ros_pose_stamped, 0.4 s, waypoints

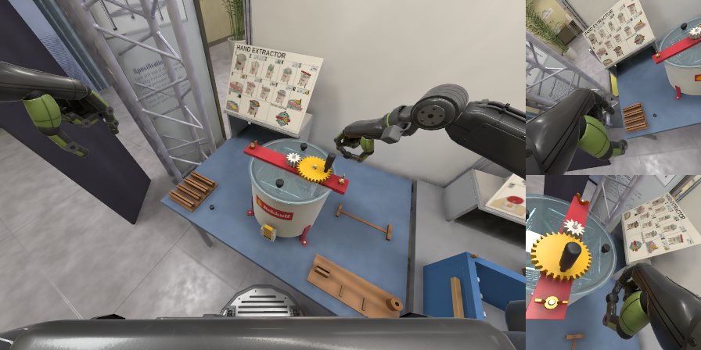R 475 -253 1031, 0 -1 -100, 80 60 -1, 7, tips 18 31 106, 18 61 108, 6 45 63, -11 43 56, -22 42 51. L 357 301 1192, -1 0 -100, -96 27 1, 33, tips 15 -14 124, 15 -80 125, 6 -44 74, -10 -40 66, -21 -39 59. Base. Camera 98 0 1396, 64 0 -77, 0 -100 0
right_pose: {position: {x: 0.4748, y: -0.2527, z: 1.0311}, orientation: {x: 0.449, y: 0.894, z: -0.006, w: 0.002}}
right_gripper: {position: 0.0067}
right_thumb: {thumb_x: 0.0179, thumb_y: 0.0314, thumb_z: 0.1064}
right_index: {index_x: 0.0183, index_y: 0.0613, index_z: 0.1083}
right_middle: {middle_x: 0.0063, middle_y: 0.0449, middle_z: 0.0630}
right_ring: {ring_x: -0.0105, ring_y: 0.0425, ring_z: 0.0557}
right_little: {little_x: -0.0218, little_y: 0.0420, little_z: 0.0505}
left_pose: {position: {x: 0.3569, y: 0.3012, z: 1.1925}, orientation: {x: 0.603, y: -0.798, z: -0.004, w: 0.001}}
left_gripper: {position: 0.0329}
left_thumb: {thumb_x: 0.0148, thumb_y: -0.0137, thumb_z: 0.1241}
left_index: {index_x: 0.0147, index_y: -0.0796, index_z: 0.1253}
left_middle: {middle_x: 0.0064, middle_y: -0.0436, middle_z: 0.0742}
left_ring: {ring_x: -0.0099, ring_y: -0.0402, ring_z: 0.0660}
left_little: {little_x: -0.0211, little_y: -0.0392, little_z: 0.0595}
base: {forward: 0.0000, left: 0.0000, turn_left: 0.000}

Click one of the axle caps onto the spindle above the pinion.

right_pose: {position: {x: 0.4763, y: -0.1336, z: 1.1033}, orientation: {x: 0.489, y: 0.872, z: -0.003, w: 0.002}}
right_gripper: {position: 0.0000}
right_thumb: {thumb_x: 0.0179, thumb_y: 0.0346, thumb_z: 0.1050}
right_index: {index_x: 0.0192, index_y: 0.0554, index_z: 0.1055}
right_ring: {ring_x: -0.0103, ring_y: 0.0424, ring_z: 0.0558}
right_little: {little_x: -0.0214, little_y: 0.0419, little_z: 0.0505}
left_pose: {position: {x: 0.3570, y: 0.3014, z: 1.1926}, orientation: {x: 0.603, y: -0.798, z: -0.004, w: 0.001}}
left_gripper: {position: 0.0324}
left_thumb: {thumb_x: 0.0149, thumb_y: -0.0138, thumb_z: 0.1241}
left_index: {index_x: 0.0147, index_y: -0.0795, index_z: 0.1253}
left_middle: {middle_x: 0.0064, middle_y: -0.0436, middle_z: 0.0743}
left_ring: {ring_x: -0.0100, ring_y: -0.0401, ring_z: 0.0655}
left_little: {little_x: -0.0216, little_y: -0.0395, little_z: 0.0593}
base: {forward: 0.0000, left: 0.0002, turn_left: 0.000}
